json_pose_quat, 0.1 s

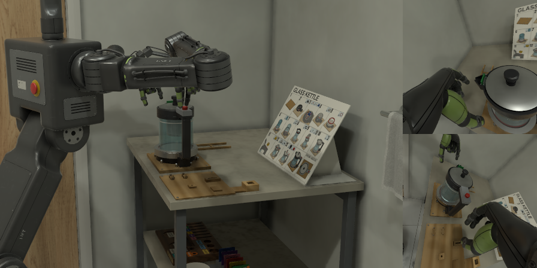R 378 -165 270, -1 1 -100, 84 54 0, 27, tips 15 26 124, 23 68 125, 6 68 125, -10 40 66, -22 39 59. L 511 150 222, 17 -28 -94, -96 -25 -10, 55, tips 16 1 124, 15 -94 125, 6 -44 74, -10 -40 66, -21 -39 60. Base. Camera -841 -1546 623, 67 71 -24, 73 -69 0
{"right": {"position": [0.378, -0.165, 0.270], "rotation": [0.005, -0.478, -0.878, -0.002], "gripper": 0.027, "thumb": [0.015, 0.026, 0.124], "index": [0.023, 0.068, 0.125], "middle": [0.006, 0.068, 0.125], "ring": [-0.010, 0.040, 0.066], "little": [-0.022, 0.039, 0.059]}, "left": {"position": [0.511, 0.150, 0.222], "rotation": [0.058, 0.773, -0.611, 0.158], "gripper": 0.055, "thumb": [0.016, 0.001, 0.124], "index": [0.015, -0.094, 0.125], "middle": [0.006, -0.044, 0.074], "ring": [-0.010, -0.040, 0.066], "little": [-0.021, -0.039, 0.060]}, "base": [0.000, 0.000, 0.000]}

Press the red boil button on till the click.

{"right": {"ring": [-0.010, 0.040, 0.065], "little": [-0.021, 0.040, 0.059]}, "left": {"position": [0.501, 0.148, 0.204], "rotation": [0.040, 0.815, -0.553, 0.166], "thumb": [0.015, 0.001, 0.124], "little": [-0.021, -0.039, 0.059]}}
